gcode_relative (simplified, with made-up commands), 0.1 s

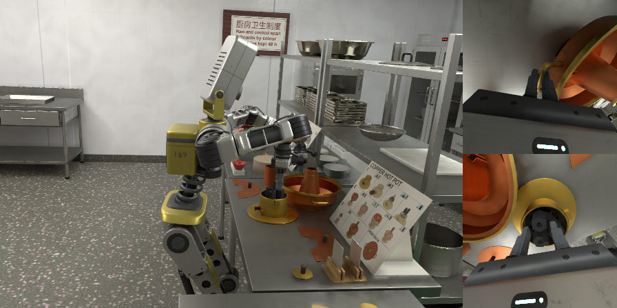R 330 107 134, 0 0 -100, -20 -98 0, 40. L 466 398 67, 1 -43 -90, 11 -90 42, 10. Base. Camera 110 -1441 690, 0 96 -27, 100 1 5

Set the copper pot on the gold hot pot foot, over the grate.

T1 G91 G1 X0.0 Y0.0 Z0.0 A0.0 B0.0 C-0.3 S40.5
T2 G91 G1 X0.0 Y0.0 Z0.0 A0.0 B0.0 C0.0 S0.1
